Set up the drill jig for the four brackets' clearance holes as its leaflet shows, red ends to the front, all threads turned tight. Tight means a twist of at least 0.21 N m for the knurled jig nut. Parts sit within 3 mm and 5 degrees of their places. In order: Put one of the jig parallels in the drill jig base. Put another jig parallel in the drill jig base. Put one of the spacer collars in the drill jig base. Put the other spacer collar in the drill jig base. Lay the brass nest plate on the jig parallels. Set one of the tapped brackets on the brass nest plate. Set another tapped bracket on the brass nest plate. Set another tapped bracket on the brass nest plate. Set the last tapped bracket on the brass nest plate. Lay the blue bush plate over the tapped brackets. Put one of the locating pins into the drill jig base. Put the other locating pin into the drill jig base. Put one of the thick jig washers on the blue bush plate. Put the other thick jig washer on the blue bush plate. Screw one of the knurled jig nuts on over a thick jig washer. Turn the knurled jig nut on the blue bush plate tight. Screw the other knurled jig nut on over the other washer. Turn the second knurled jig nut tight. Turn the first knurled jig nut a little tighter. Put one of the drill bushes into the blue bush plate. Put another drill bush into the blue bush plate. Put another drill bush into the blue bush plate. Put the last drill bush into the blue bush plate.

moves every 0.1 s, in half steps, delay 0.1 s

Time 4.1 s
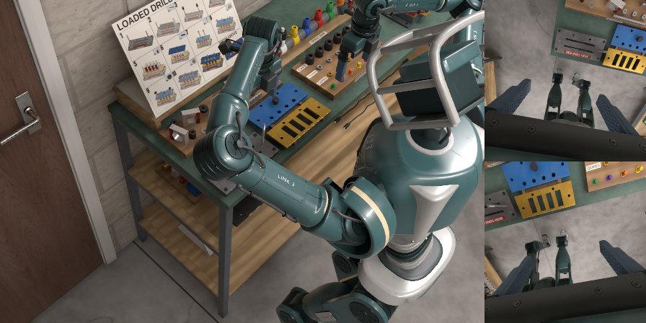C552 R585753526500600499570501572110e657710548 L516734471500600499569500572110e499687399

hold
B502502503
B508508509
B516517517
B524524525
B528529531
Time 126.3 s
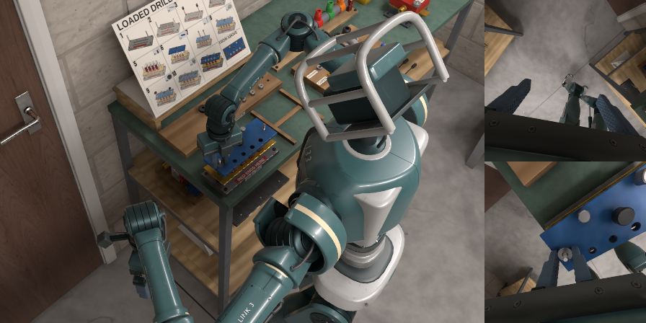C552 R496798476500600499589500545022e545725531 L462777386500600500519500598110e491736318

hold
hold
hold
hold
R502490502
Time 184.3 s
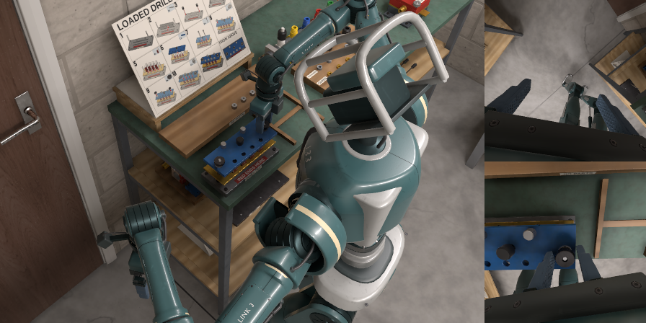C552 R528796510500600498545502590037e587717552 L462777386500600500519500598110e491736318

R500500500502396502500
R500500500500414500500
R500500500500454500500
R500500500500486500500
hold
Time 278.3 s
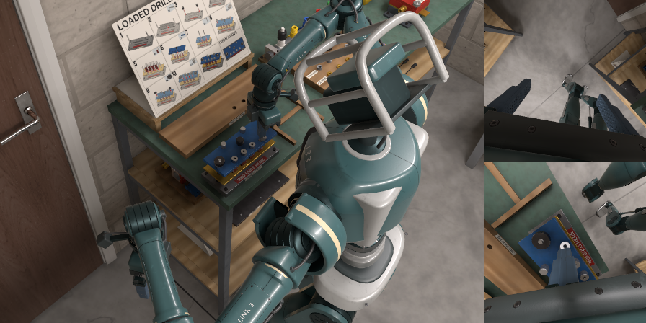C552 R526792499501600499545499411000e578721551 L462777385500600500519500598110e491736318

hold
hold
hold
hold
hold
R500502500497500506496
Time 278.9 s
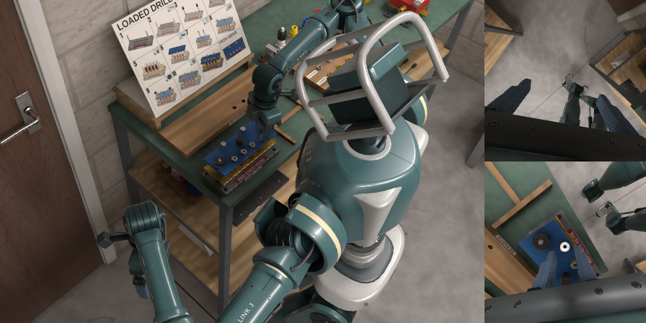C552 R526792499501600499545499411030e578721551 L462777386500600500519500598110e491736318

R500506500495498514500
R500508500490498521500
R500510500489498525500
R500514500492498519500
R500518498495498512500
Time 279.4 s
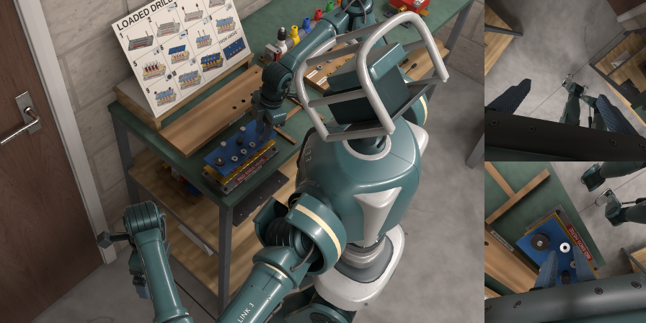C552 R526794499487599493546500411026e587724553 L462777386500600500519500598110e491736318

R498516500
R498510500500500502500
R500506500
hold
R500500500
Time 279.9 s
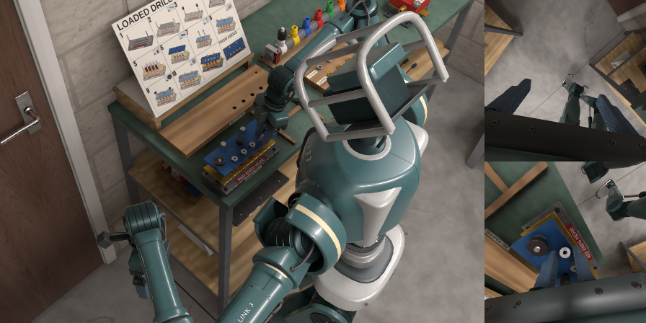C552 R526797499482598491547500412026e590727554 L462777386500600500519500598110e491736318

R500500500500500500483
hold
R500500500
hold
hold
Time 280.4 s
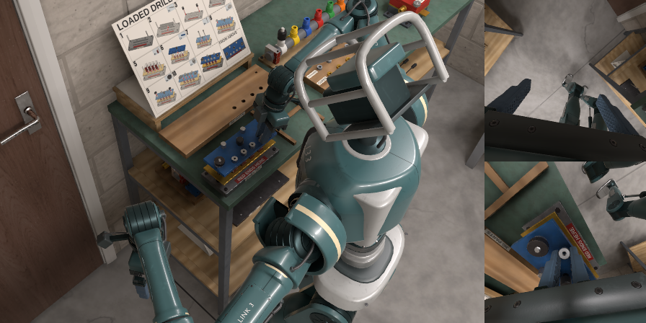C552 R526797499481598491547501412016e590727554 L462777386500600500519500598110e491736318

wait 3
R502496498501500494500
R502492498503500488500
R500494500508500481500
R496496500513500473500
R494496499515500469500e424474480
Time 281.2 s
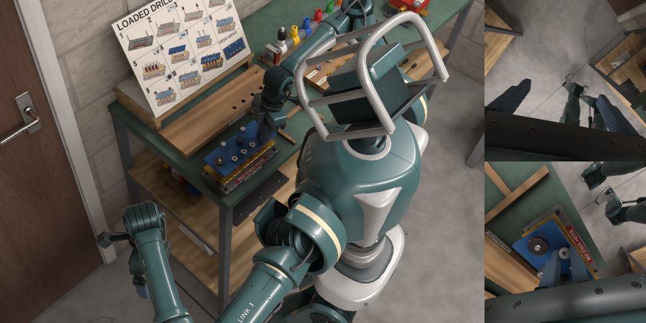C552 R526796499490599494547499412016e585725553 L462777386500600500519500598110e491736318

R496496500517498470500
R496496500517498468500
R496498500515500467500
R496498500515500469500
R498500498513500475500
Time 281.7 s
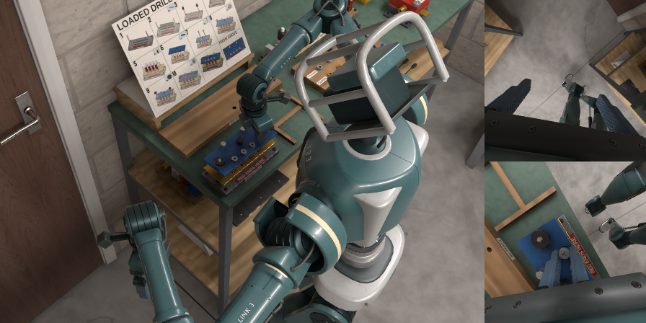C552 R525795499519598509547499412016e565721545 L462777386500600500519500598110e491736318

R500500498508500485500
R500500500
hold
hold
hold
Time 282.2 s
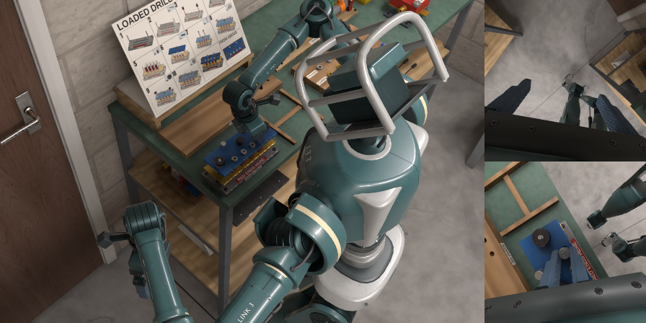C552 R524795499531594516547499412016e557721541 L462777386500600500519500598110e491736318

hold
R500506500
R500510500
R500512500
R500510500
R500510500
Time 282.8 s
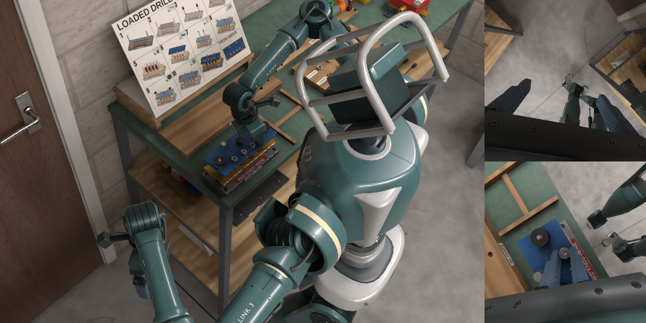C552 R524797499531594516547499412016e557721541 L462777385500600500519500598110e491736318

hold
R500500500
hold
hold
hold
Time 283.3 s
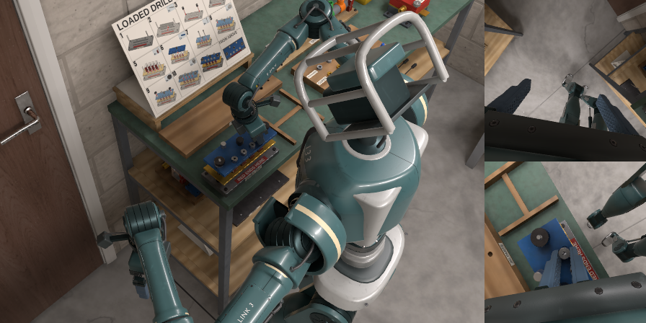C552 R524797499531594516547499412016e557721541 L462778385500600500519500598110e491736318

hold
hold
R500502500
R500504500
R500506500
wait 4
R500506502
R502506502
R502506500
R502506498
hold
R500506498
R498506498
hold
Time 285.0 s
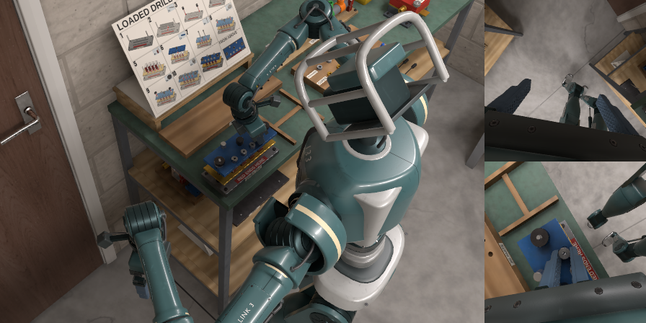C552 R524797499531594516547499412016e557722541 L462777385500600500519500598110e491736318

R498506500
R498506502
R498506504
R500506504
R499506506
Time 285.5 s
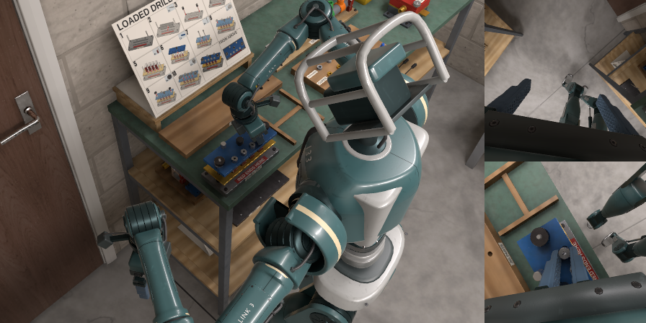C552 R524797499532594515547499412016e557722541 L462777385500600500519500598110e491736318

R501506506
R506506505
hold
R506506499
R500504500
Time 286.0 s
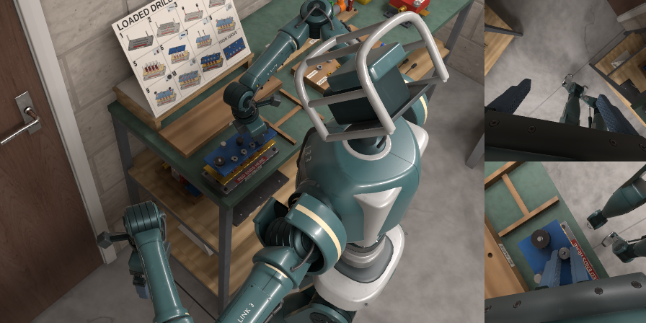C552 R525797499531594515547499412016e558722542 L462777385500600500519500598110e491736318

hold
R500506500
hold
R500508500
hold
R500510500
R500508500
R500506502500500500500
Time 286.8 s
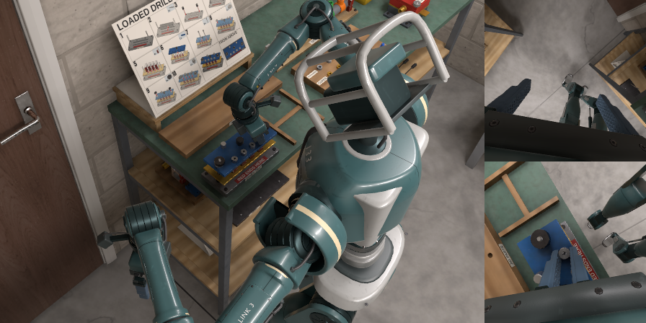C552 R525798499531594516547499412016e557722541 L462777385500600500519500598110e491736318

hold
R500506500
R500506502
hold
R502506502
R502506500
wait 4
R504506498
R502506498
hold
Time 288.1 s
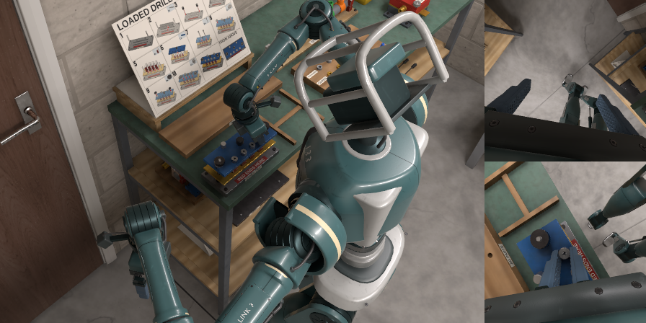C552 R525798499531594516547500412016e557722541 L462778385500600500519500598110e491736318

R500506498
hold
R498506498
R498506500
R498506502
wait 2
R500506504
R501506506
R502506504
